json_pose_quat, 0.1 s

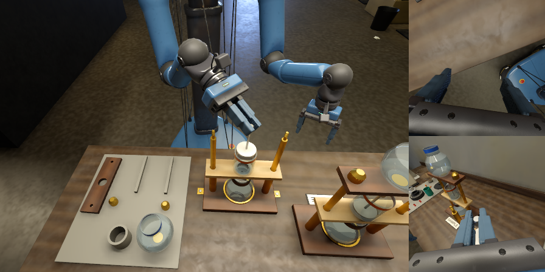R 660 -8 306, 77 47 -42, 52 -86 0, 13. L 521 300 79, 9 0 -100, -71 -70 -6, 94. Base. Camera 983 -155 648, -67 9 -74, 15 99 -2
{"right": {"position": [0.660, -0.008, 0.306], "rotation": [0.146, -0.813, -0.226, -0.516], "gripper": 0.013}, "left": {"position": [0.521, 0.300, 0.079], "rotation": [0.017, -0.921, 0.386, -0.042], "gripper": 0.094}, "base": [0.000, 0.000, 0.000]}

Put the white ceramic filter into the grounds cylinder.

{"right": {"position": [0.660, -0.008, 0.303], "gripper": 0.000}}
